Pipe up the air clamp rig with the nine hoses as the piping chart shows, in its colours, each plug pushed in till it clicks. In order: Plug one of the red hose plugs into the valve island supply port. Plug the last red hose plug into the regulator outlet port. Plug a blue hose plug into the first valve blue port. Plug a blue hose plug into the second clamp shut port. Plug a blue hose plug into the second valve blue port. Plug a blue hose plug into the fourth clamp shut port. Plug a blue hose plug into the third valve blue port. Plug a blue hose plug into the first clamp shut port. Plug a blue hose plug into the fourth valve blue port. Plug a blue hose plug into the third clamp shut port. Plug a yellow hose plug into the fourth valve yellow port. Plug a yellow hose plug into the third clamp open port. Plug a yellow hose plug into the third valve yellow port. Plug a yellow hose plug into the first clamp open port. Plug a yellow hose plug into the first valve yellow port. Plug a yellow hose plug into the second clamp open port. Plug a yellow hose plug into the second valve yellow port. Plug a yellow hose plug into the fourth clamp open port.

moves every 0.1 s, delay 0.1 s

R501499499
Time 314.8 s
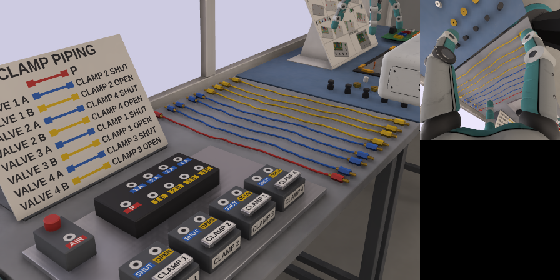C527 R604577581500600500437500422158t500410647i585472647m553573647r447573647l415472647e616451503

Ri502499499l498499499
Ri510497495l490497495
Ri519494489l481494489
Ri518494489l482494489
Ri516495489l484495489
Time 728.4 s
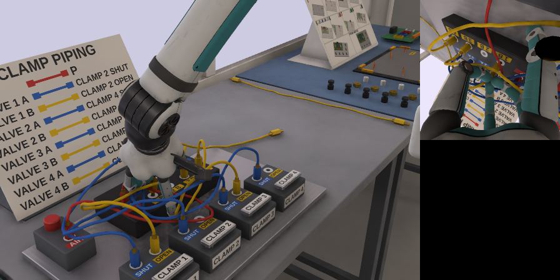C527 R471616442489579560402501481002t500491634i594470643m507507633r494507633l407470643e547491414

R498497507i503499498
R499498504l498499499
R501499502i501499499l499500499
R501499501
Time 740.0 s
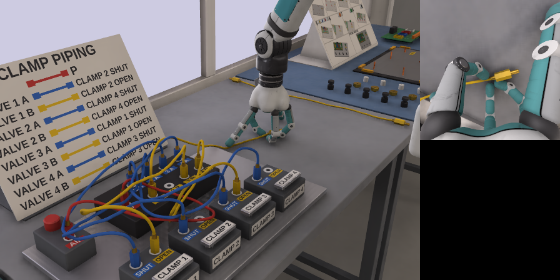C527 R535641530499600499574500433014t500485633i613463629m508512632r491512633l388464630e573495484

Rt500505500m497496500r503496500
Rt500505500m497496500r503496500
R502501499t500505500m497496500r503496500
Rt500506499m500500499r504495500
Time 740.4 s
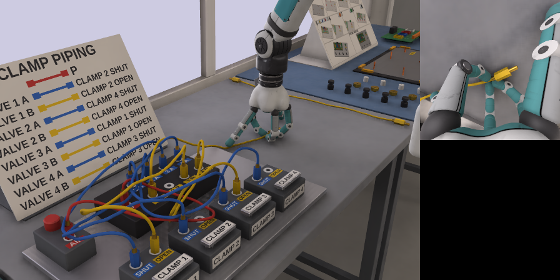C527 R535641530499600499574500433005t500490633i613463629m506509633r493508633l388464630e573495484

Rt500501499m500500499r505495501
Rt500502498m499498498r502499498
Rt500506495i499501501m496494496r504496495l500499500
Rt500511491i496502504m494491493r506494492l503501502
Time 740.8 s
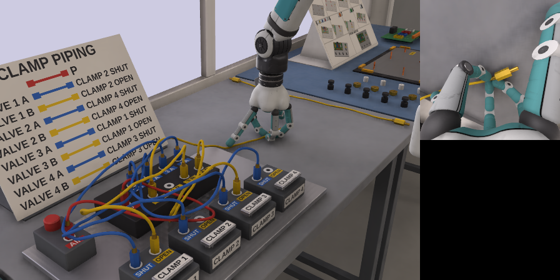C527 R535641530499600500574500433004t500490634i613463629m507510633r494506634l389464631e573495484

Rt500513490i494502505m493490492r508491491l506502505
Ri494502505l507502506
R502498499i494502505l506501505
R502494499i494502505
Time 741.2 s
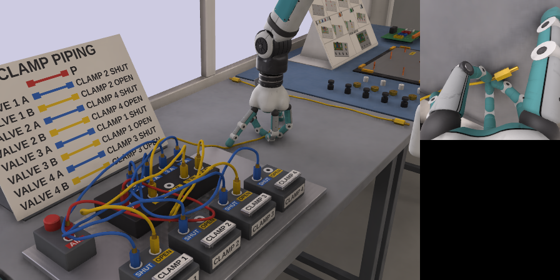C527 R535641530499600500574500433001t500492633i608465633m505508632r494507633l388464630e573495484

R501491500i494502505l506502505
R501489500t500508494i494502505m496494495r506494494l506502505
R501488499t500505496i495502504m497496497r504496496l506502505
R501489499i497501502l506502505
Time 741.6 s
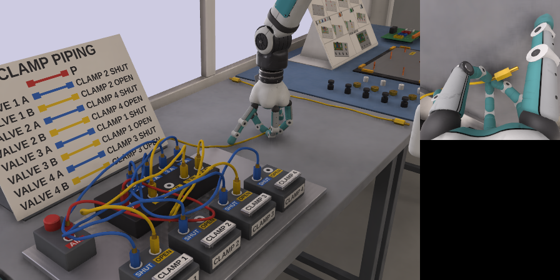C527 R535637530500600500574500433002t500492633i602467639m505508633r494507633l395466636e574492483

R500491500l506502504
R500494500
R501496500i499500500l502501501
Ri498501501l504501502
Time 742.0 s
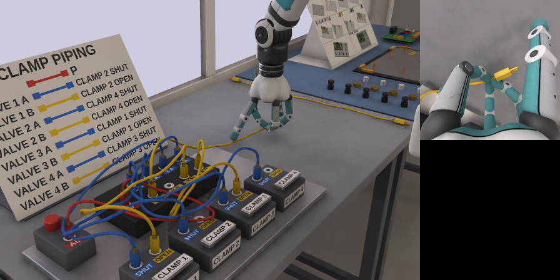C527 R535634530500600500574500433002t500492633i599468640m505508633r494507633l402468641e574490482

Ri497501502l505501503
Ri496501502
Rl504501502
Rl502501501
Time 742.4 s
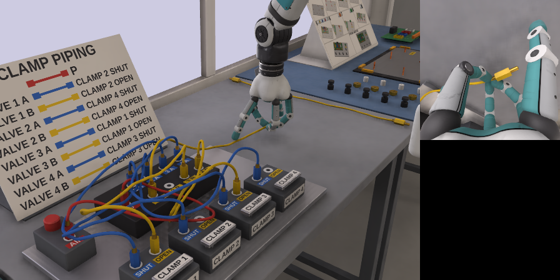C527 R535634530500600500574500433002t500492633i595469643m505508633r494507633l406469643e574490482

Ri497501501
Ri497501501l502501501
Ri497501501
Ri497501501
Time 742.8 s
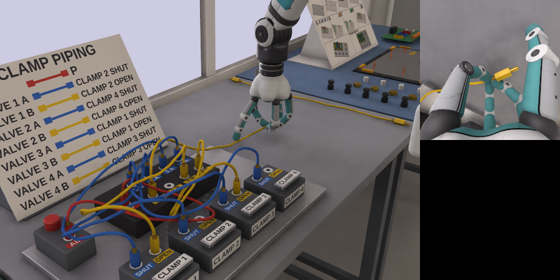C527 R535634530500600500574500433002t500492633i591470644m505508633r494507633l408470644e574490482

hold
Rl501501500
hold
Rl502501500
R501497499
R499488497500499501500
R497476494500498501500
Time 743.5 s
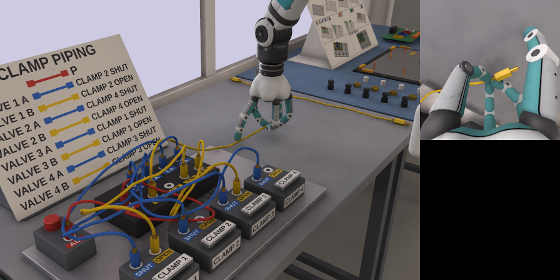C527 R535633530500600500574500433002t500492633i589471645m505508633r494507633l411471645e575489481

R496461490499497501500
R494451487498495502500
R494448483497492502500t500506495m497495496r505495495
R495449480497489502500t500507494m496494495r505494494
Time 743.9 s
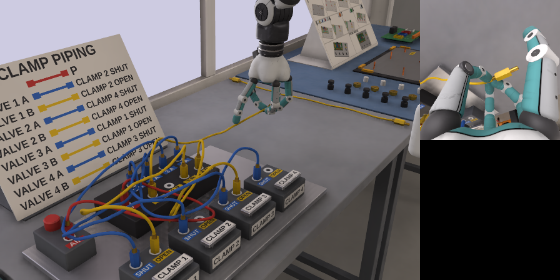C527 R532615525497600498578501438002t500492633i589471645m505508633r494507633l411472645e580476472

R496451476496484502500t500508493
R498454471495478502500t500509492m495493494r506493493
R499457466494473502500t500510491m495492493r507492492
R500460464494470501500t500511490m494491492r508491491
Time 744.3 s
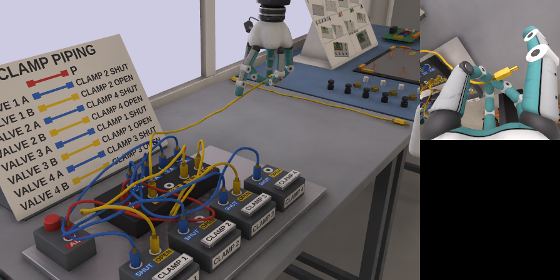C527 R531594513496600491593501462002t500492633i589471645m505508633r494507633l411472645e587464460

R501463465494468501500
R502466466493468500500t500511491
R504473471494468499500
R507482476495468499500
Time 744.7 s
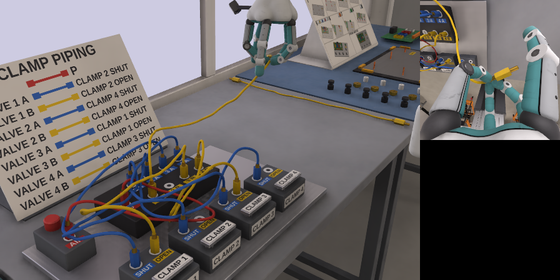C527 R531578498501598482600500509001t500492633i589471645m505508632r494507633l411472645e592458451

R509489479495468498500
R510493482496469498500
R511497485497469498500
R513499487498469498500
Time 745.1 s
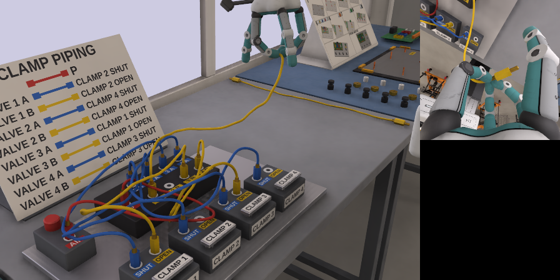C527 R535574489513597480583500555001t500492633i589471645m505507632r494507633l411472645e592456447

R513501488498468498500
R513503488498468498500
R514505489498469498500
R514506490499469498500
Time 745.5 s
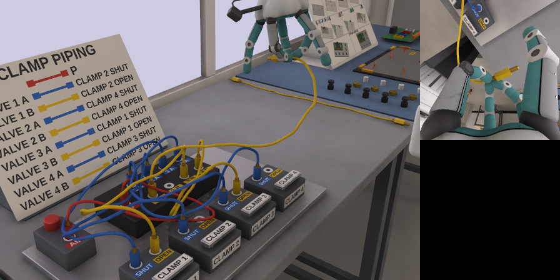C527 R541575484524596487547500588001t500492633i589471645m505507632r494507633l411472645e593455444

R514507490500469498500
R514508490500469497500
R514509490500469497500
R513510490500469497500
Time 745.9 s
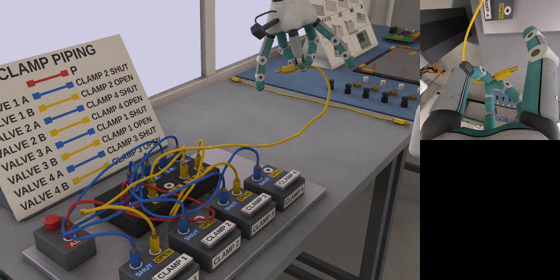C527 R547579480531595500501499600001t500492633i589471645m505507632r494507633l411472645e594453439

R512513490500469497500
R512516491501469498500
R511522492501468498500
R509530492502469497500
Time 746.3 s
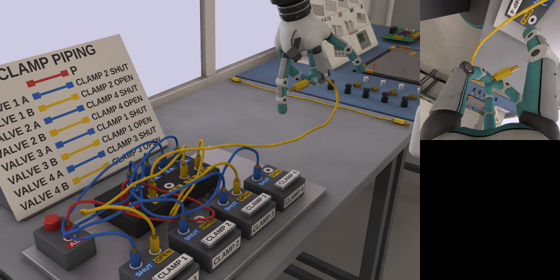C527 R551586476531594517454499589001t500493633i589471645m505507632r494507633l411472645e595453436

R506540493502473497500
R503547494502478498500
R501548495502487499500
R500544496501494500500
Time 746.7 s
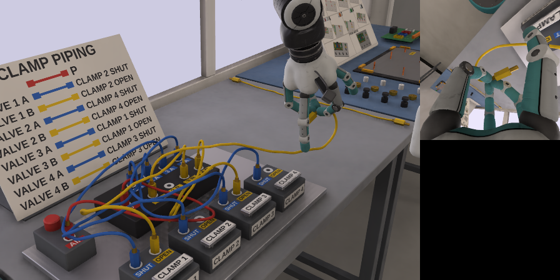C527 R553605474526591531424500565001t500493633i589471645m505507632r494507633l411472645e580459438

R500534497
R500524498
R500514499
R501508499t500507494m496494495r506494494l500500501
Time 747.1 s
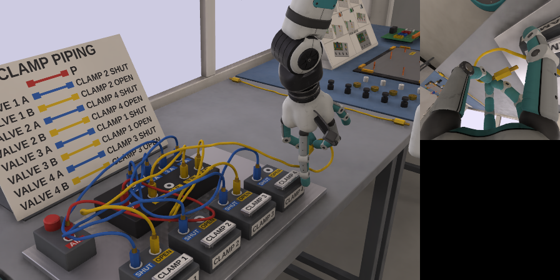C527 R552619472526591532422500563001t500493633i589471645m505507632r494507633l411472645e570467441

Rt500505496m498496497r505496496
hold
R501499501
hold
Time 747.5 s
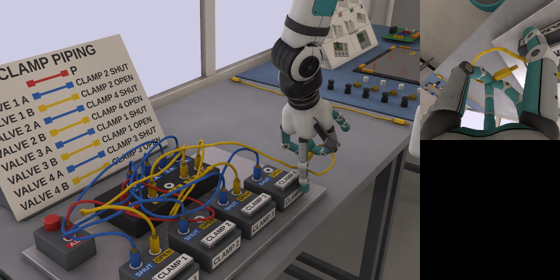C527 R552620472525591532422500563001t500492633i589471645m505507632r494507633l411471646e569467441

R501500500
R500503496
R499506492500499500500
R499506493
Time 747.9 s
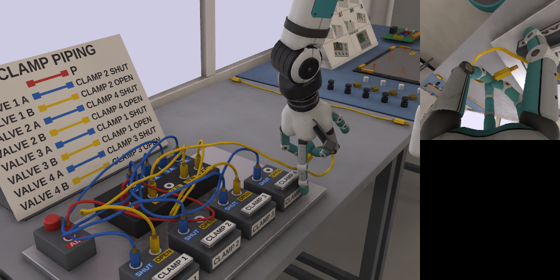C527 R552622471525591532422500563001t500492633i589471645m505507632r494507633l411471646e568468440

R499504496
R499502498499500500500
R499500499
R499496498
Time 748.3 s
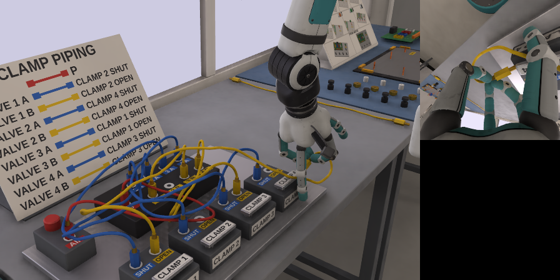C527 R551623469526591532422500562001t500492633i589471645m505507633r494507633l411471646e566469440

R498492496m497495496r505495495l500500499
R497491495t500507494
R496492495t500508494m496494495r506494494
R496492495t500509493m496493494r507493493
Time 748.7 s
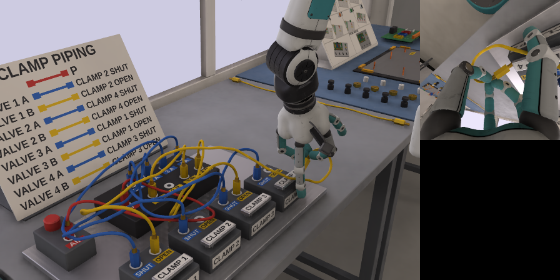C527 R549620468526591532422500562001t500492633i589471645m505508633r494507633l412472645e568467438

R495492495t500510492m495492493r507492492
R495493494t500511491m494491492r508491491
R495494493
R495495493
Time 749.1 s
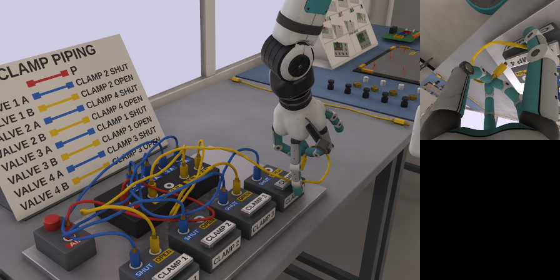C527 R547617465526591532422500562001t500493633i589471645m504507633r494507633l411472645e569466436

R494496494t500509492i501500500m495492493r507492492l499499500
R494497494t500507494i503499499m497494495r506494494l497499499
R496498495t500505497i506498497m498496497r505496497l494498498
R502497501t500505496i507498496r505496496l493498497
